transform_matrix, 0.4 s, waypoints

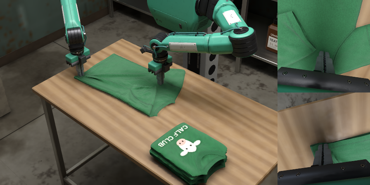R 634 -133 18, 0 0 -100, -100 1 0, 3. L 432 210 28, 0 0 -100, -100 1 0, 3. Base. Camera 1554 1310 1177, -53 -59 -61, -72 69 -5
right matrix: -0.007 -1.000 0.001 0.634 -1.000 0.007 -0.002 -0.133 0.002 -0.001 -1.000 0.018; gripper: 0.003
left matrix: -0.007 -1.000 -0.001 0.432 -1.000 0.007 -0.004 0.210 0.004 0.001 -1.000 0.028; gripper: 0.003
base: 0.000 0.000 0.000

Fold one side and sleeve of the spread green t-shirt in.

right matrix: -0.007 -1.000 0.000 0.632 -1.000 0.007 -0.002 -0.133 0.002 0.000 -1.000 0.037; gripper: 0.032
left matrix: -0.007 -1.000 -0.002 0.428 -1.000 0.007 -0.004 0.210 0.004 0.002 -1.000 0.031; gripper: 0.034
